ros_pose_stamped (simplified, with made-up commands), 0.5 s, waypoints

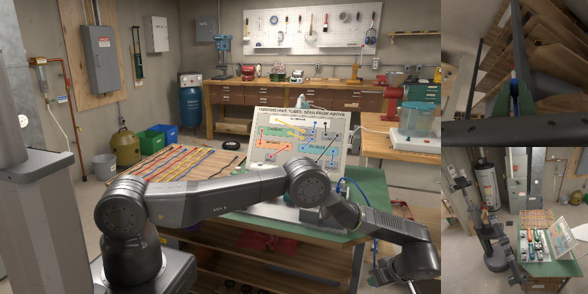R 443 -602 722, 47 36 -81, -62 79 -1, 11. Base. Camera -433 -467 1445, 86 37 -33, 39 -92 -2
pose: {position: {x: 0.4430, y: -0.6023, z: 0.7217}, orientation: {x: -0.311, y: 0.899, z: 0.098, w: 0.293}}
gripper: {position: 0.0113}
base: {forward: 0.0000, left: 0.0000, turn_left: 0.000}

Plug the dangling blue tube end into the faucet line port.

pose: {position: {x: 0.4414, y: -0.6033, z: 0.7733}, orientation: {x: -0.311, y: 0.899, z: 0.098, w: 0.293}}
gripper: {position: 0.0000}
base: {forward: 0.0000, left: -0.0001, turn_left: 0.000}
